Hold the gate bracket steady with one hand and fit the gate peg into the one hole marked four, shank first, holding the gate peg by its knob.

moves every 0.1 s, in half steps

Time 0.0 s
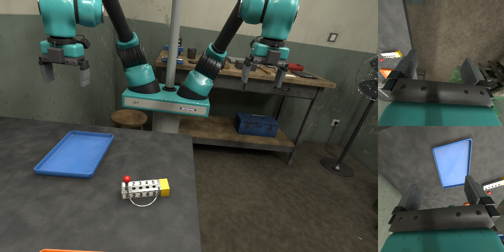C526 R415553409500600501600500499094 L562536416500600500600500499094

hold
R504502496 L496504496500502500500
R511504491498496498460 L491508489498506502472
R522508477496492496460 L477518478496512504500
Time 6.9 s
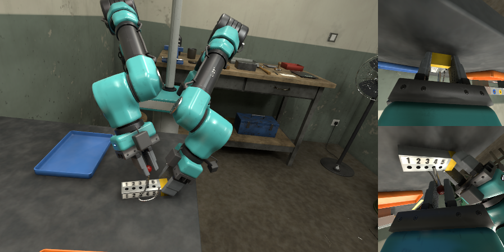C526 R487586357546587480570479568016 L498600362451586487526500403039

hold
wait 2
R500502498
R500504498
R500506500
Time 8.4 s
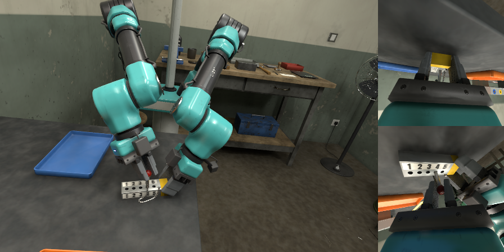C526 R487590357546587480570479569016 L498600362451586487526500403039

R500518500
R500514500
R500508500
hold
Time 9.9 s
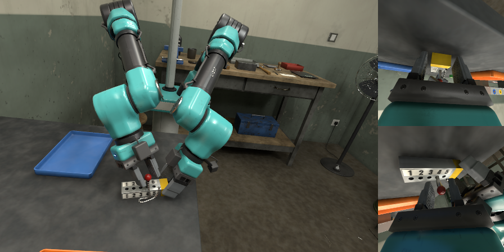C526 R487592357546587480570479569033 L498600362451586487526500403055

R492472503 L508472503
R488454505 L512454507
R481436511 L515436513
R475422514 L516422523
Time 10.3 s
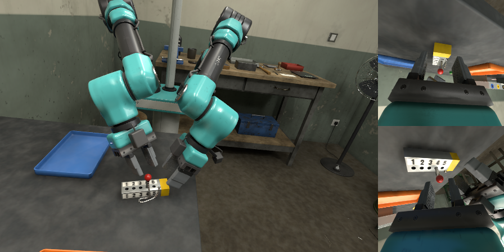C526 R484583358546587480570479569033 L501591364451586487526500404055

R471418516 L518416527
R473422516 L518418529500500500500
R479442513 L514438523
R489468507 L509462513
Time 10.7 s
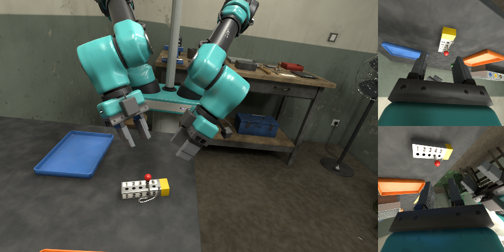C526 R478567361546587480570479569033 L504574369451586486526500404055

R496488502 L504484504
L502494502
hold
hold
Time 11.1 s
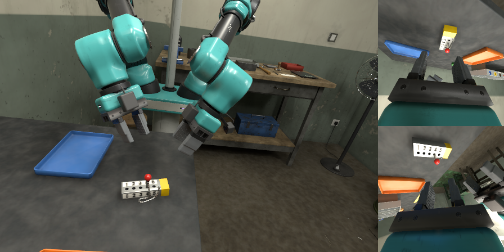C526 R478566362546587480570479569033 L505572370451586487526500404055

R500500500 L500500500
hold
hold
hold
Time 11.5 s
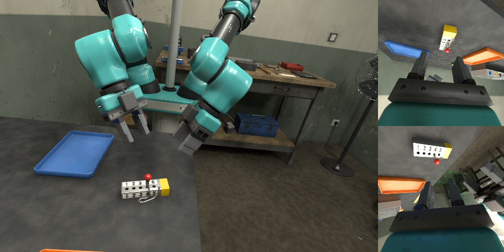C526 R478566362546587480570479569033 L505572370451586487526500404055

hold
hold
hold
hold
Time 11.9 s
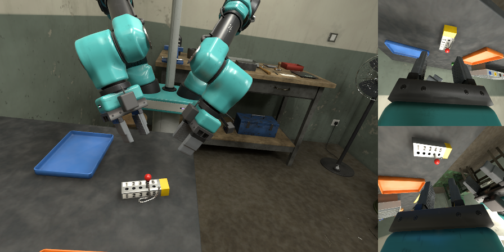C526 R478566362546587480570479569033 L505572370451586487526500404055

done
